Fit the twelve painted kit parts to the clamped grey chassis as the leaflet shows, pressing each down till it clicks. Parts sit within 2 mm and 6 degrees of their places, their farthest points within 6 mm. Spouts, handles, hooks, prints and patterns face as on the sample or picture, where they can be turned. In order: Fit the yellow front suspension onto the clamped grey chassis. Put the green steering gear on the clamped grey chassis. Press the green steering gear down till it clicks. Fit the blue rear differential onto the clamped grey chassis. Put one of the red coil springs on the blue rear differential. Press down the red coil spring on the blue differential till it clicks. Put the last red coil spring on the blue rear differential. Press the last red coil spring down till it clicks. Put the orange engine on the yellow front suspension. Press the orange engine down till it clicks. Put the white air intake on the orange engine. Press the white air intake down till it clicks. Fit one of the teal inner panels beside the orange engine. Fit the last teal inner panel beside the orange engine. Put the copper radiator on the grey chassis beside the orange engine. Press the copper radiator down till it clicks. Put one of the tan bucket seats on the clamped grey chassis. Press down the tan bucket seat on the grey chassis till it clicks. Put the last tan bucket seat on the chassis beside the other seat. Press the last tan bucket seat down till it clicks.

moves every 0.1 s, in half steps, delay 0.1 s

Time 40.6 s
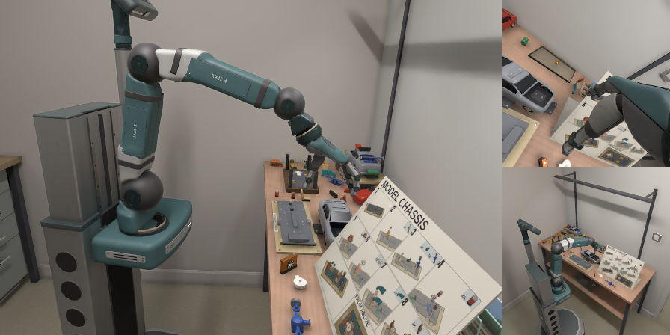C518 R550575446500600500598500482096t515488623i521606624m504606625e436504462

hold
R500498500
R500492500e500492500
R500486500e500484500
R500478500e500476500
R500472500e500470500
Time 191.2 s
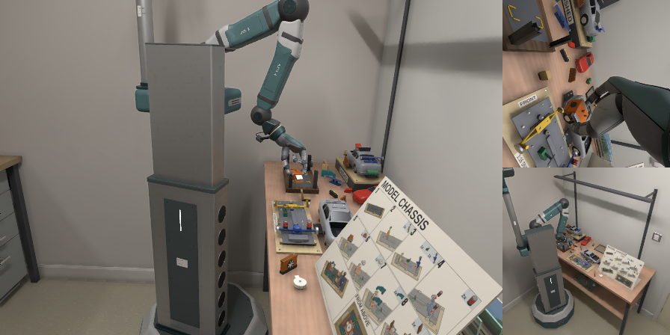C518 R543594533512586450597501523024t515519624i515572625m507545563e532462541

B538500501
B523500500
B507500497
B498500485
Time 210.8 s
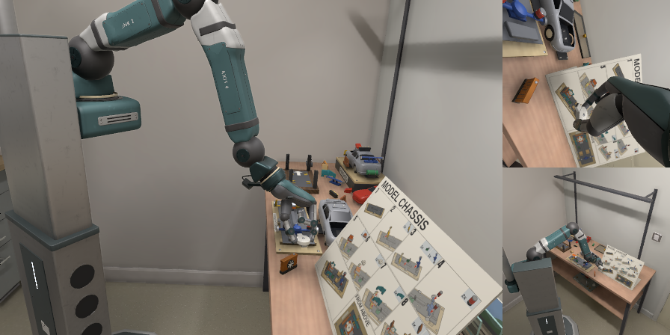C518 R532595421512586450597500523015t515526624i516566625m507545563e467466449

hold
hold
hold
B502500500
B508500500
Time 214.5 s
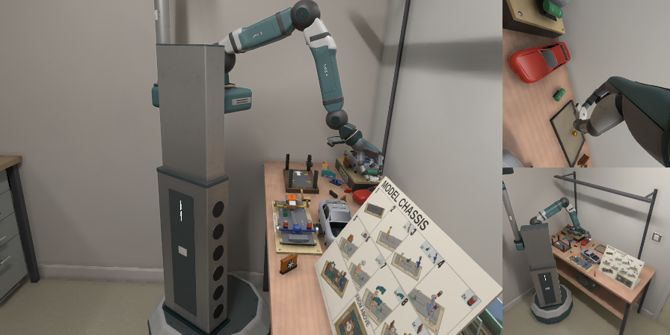C518 R607594522512586450597500523015t515526624i516566625m507545563e542465550

R423506489500508500500
R400508487500510500500
R387512490500512500500
R383512491501514498500
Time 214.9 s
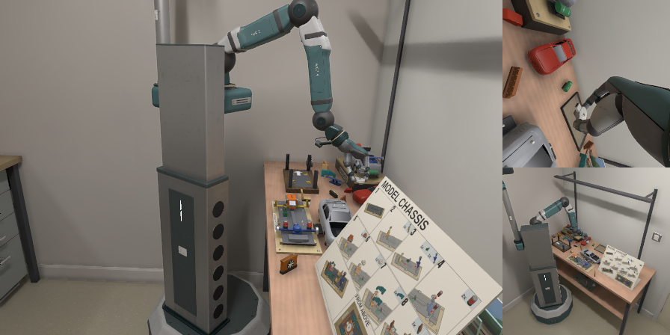C518 R589596520509586449599500517015t515526624i516566625m507545563e538462545

R381512497500514500500
R381512503500514500500
R382514509500514500500
R382514511500514500500
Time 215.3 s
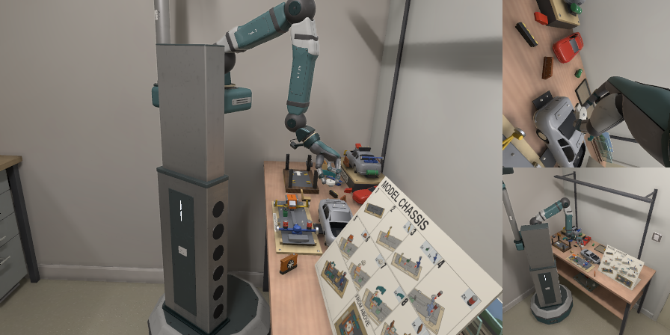C518 R563598520504586449600499506015t515526624i516566625m507545563e536464539

R386514515500514500500
R398518520500512500500
R436532513
R472544505499504502500
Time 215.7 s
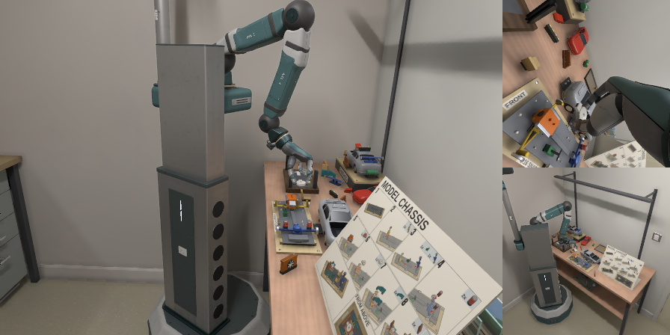C518 R541602524500586449600498497015t515526624i516566625m507545563e535473531

R493532499
hold
R498500499500500500500
hold
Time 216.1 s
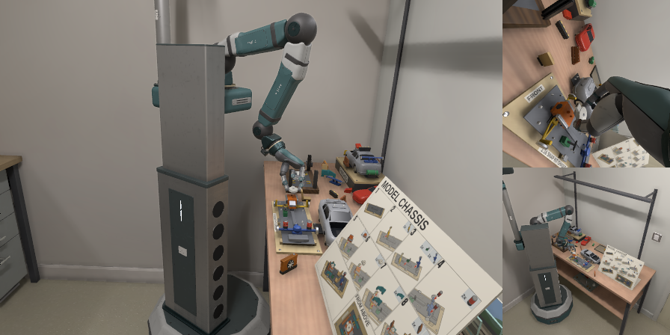C518 R539607524500586449600499497015t515526624i516566625m507545563e536478530

hold
hold
hold
R497510503
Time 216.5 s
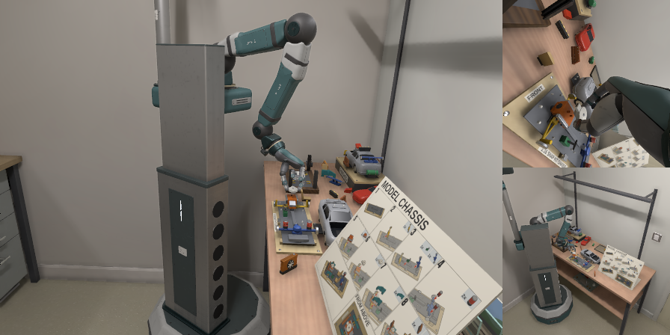C518 R539607524499586449600499497015t515526624i516566625m507545563e536478530

R496520505
hold
R500504500
R500504500t503518495
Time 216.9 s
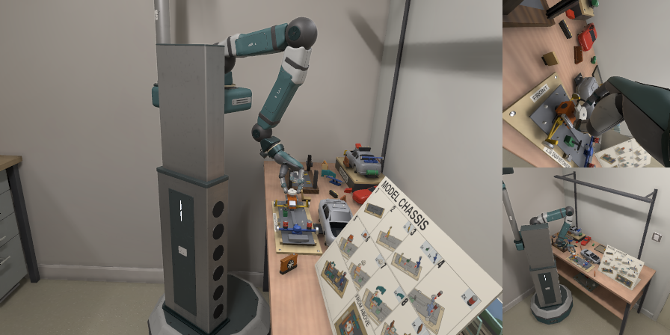C518 R538610525499586449600499497015t515526624i516566625m507545563e537481529

R500506500
R501506498
R500508500
hold
